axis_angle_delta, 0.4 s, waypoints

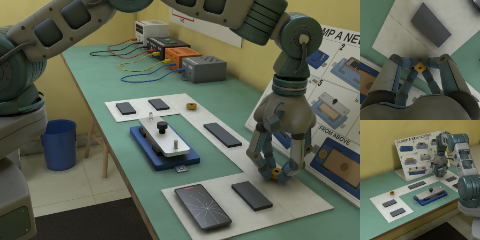R 528 -315 22, 0 0 -100, 50 86 0, 23, tips 0 -20 157, 21 0 157, 0 21 157, -21 0 157. Base. Camera -73 -592 387, 69 61 -39, 67 -74 2

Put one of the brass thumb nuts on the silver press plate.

position: -4.0 8.2 4.6; rotation: -0.01 -0.02 1.00 26.1; gripper: 0.8; thumb: 0.0 0.8 -0.4; index: -1.2 0.0 -0.6; middle: 0.0 -1.3 -0.6; ring: 1.3 0.0 -0.6
